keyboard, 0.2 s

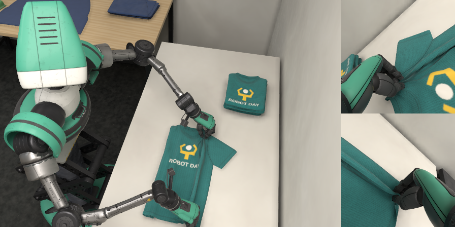R 71 1252 556, 1 100 0, 98 -1 -21, 0, tips 15 37 124, 22 50 125, 2 47 125, -12 47 122, -28 49 109. L 159 1252 952, 0 100 -1, -98 0 22, 2, tips 14 -35 125, 21 -52 126, 3 -51 125, -13 -48 122, -28 -49 109. Base. Camera 1268, 0 75 66, 100 0 0

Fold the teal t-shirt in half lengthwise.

R> a3 f1 L> a3 f1 x2
